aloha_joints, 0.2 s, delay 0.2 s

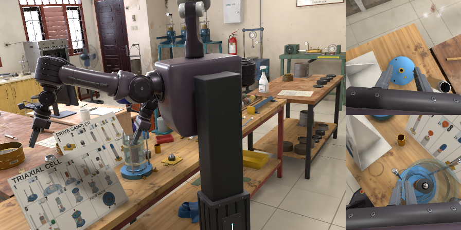R joints 93 4 -110 88 -42 3 -89, 444 176 198, 5 47 -88, 100 -9 0, 7. L joints -14 111 0 93 -78 -8 8, 397 634 309, 0 47 -88, 100 0 0, 46. Torso joints 813. Base. Camera -1018 525 759, 89 -35 -28, -38 -92 -8
[-0.236, 1.934, 0.003, 1.631, -1.369, -0.146, 0.143, 0.42, 1.627, 0.062, -1.914, 1.538, -0.739, 0.053, -1.547, 0.07, 0.813, 0.000, 0.000, 0.000]

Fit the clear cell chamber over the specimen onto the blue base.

[-0.247, 1.937, 0.009, 1.626, -1.365, -0.143, 0.143, 0.42, 1.604, 0.050, -1.930, 1.512, -0.723, 0.050, -1.563, 0.26, 0.813, 0.000, 0.000, 0.000]
